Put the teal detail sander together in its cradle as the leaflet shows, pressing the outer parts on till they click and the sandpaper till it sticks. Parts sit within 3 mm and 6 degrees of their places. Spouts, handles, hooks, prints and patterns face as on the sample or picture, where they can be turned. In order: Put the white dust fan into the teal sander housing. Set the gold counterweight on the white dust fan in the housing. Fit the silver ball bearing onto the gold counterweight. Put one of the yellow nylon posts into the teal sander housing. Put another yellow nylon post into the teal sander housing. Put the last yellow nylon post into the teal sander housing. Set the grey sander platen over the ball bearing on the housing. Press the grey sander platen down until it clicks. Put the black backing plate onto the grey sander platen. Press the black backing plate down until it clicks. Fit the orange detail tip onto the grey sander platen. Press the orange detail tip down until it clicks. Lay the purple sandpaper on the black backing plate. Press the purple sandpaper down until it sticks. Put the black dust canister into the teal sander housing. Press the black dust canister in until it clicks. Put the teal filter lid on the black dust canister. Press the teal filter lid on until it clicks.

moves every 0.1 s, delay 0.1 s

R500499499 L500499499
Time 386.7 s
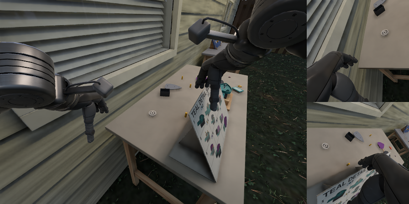C537 R542551326500600500500500600096t515488623i521606624m504606625r487607622l472604602e613530277 L461570317500600500501500400096t515512623i521394624m504394625r487393622l472396602e387544275

hold
Li501500500r500511501l500502501
Li502500500m501500500r500542494l502524507
Li502500500m502500500r502564467l506554496
Lr503551448l507561468
Lr502524456l504538454
Lr501504479l502512463
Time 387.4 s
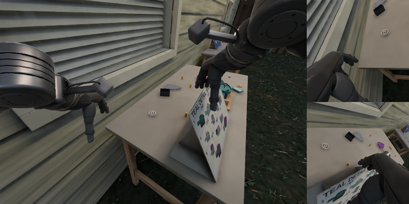C537 R542551326500600500500500600096t515488623i521606624m504606625r487607622l472604602e613530277 L461570317500600500501500400096t515512623i523394624m506394625r489457591l477450598e387544275

Ll500500483
Li501502501r500499495l501500494
R505493497 L503501504t500494501i501509501m500506500
R513485495500499500500 L508506512t500489501i500514501m500512500
R526480489500498500500 L515511523501501500500t500489501i500512500m500512500
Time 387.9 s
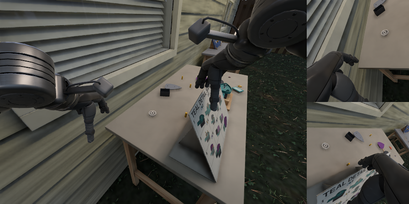C537 R543550326500600500500500600096t515488623i521606624m504606625r487607622l472604602e613530276 L462570317500600500501500400096t515511623i524398625m506395625r490460567l479461560e387544275

R539481483500497500500 L521515532t500487500i500510500m500512500
R548486478500497500500 L524518537501501500500t500487500i500510500m500512500
R552490476500497500500 L526519539501501500500t500489500i500505500m500511500
R552496474500497500500 L526520540501502500500t500494500i500504500m500505500e528508523
R551501473500497500500 L526519540t500498500i500501500e528507521
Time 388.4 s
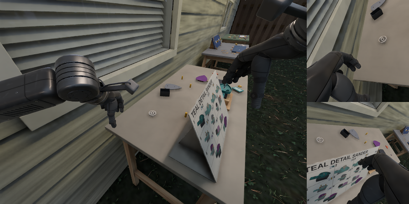C537 R562542318500600500495500600096t515488623i521606624m504606625r487607622l472604602e625534263 L472579334500600500499500400061t515491624i524416626m506415625r490460566l479461559e397548286

R551505473500497500500 L525521540501501500500t500493500i500505500m500502500r500500498l500499499e529509520
R549508474500497500500 L525520540502501500500t500498500i500501500r500500499l500499500e530510519
R548512474500497499500 L525521539t500492499i500504499m500505499r500500498l500500499e532511518
R547516474500497499500 L525521539502501500500t500503500i500499500m501500500r500500501l500500501e534511517
R545520474499497500500 L525521539e535512515
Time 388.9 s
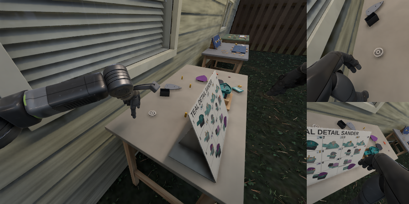C537 R589546304500600501490499599096t515488623i521606624m504606625r487607622l472604602e637548241 L485590355500600501497501400051t515485624i524419625m506419625r490460565l479461559e412552296

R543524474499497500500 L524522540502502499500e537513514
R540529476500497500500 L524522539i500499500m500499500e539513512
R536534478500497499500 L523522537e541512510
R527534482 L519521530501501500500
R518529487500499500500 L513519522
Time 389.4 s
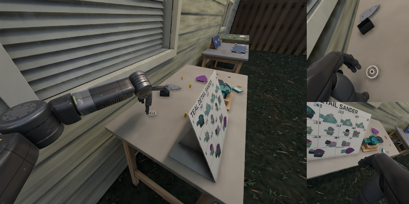C536 R611560292500600500484500599096t515488623i521606624m504606625r487607622l472604602e640563215 L498602375500600502495502400055t515488624i524418626m507418625r490460566l479461560e432558303

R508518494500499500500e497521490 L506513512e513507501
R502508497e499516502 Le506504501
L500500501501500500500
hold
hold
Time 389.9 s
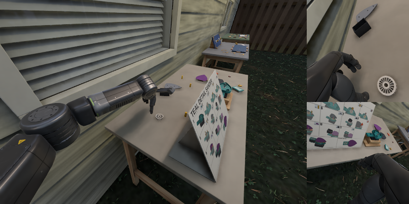C537 R616569289500600500483500599096t515488623i521606624m504606625r487607622l472604602e639570208 L502607382500600503494503400055t515488624i524418625m507418625r490460566l479461560e440561304

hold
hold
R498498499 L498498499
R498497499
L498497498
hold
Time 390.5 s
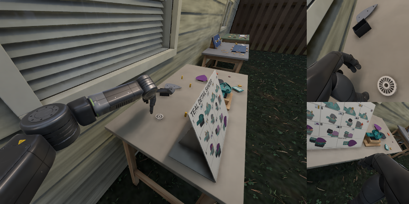C537 R616569289500600500483500599096t515488623i521606624m504606625r487607622l472604602e639570208 L502607382500600503494503400055t515488624i524418625m507418625r490460566l479461560e439561304

hold
hold
L506496495
L513493490
L521493485
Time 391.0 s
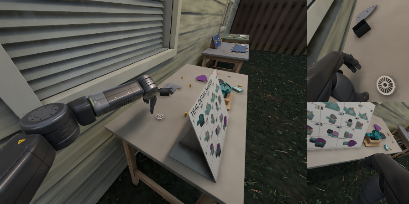C537 R616569289500600500483500599096t515488623i521606624m504606625r487607622l472604602e639570208 L503606380500600503494503400055t515488624i524418625m507418625r490460566l479461560e439561304

L523497483
L519503485
L511508490
L504507495
hold
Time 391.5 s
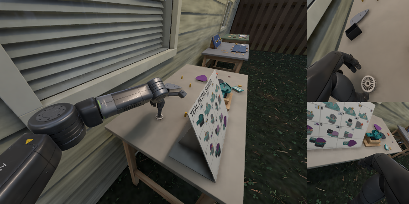C537 R616569289500600500483500599096t515488623i521606624m504606625r487607622l472604602e638570209 L512607374500600503494503400055t515488624i524418625m507418625r490460566l479461560e443561304

hold
hold
L499506499
L499512499
L499515499
L499512500
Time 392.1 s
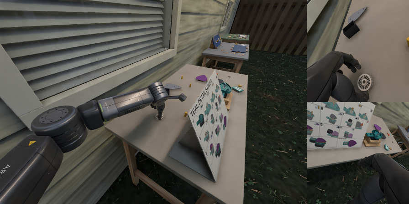C537 R616569289500600500483500599096t515488623i521606624m504606625r487607622l472604602e639569209 L512611374500600503494503400055t515488624i524418625m507418625r490460566l479461560e444563304

L499512499e501504499
L499510499
L499505499
hold
hold
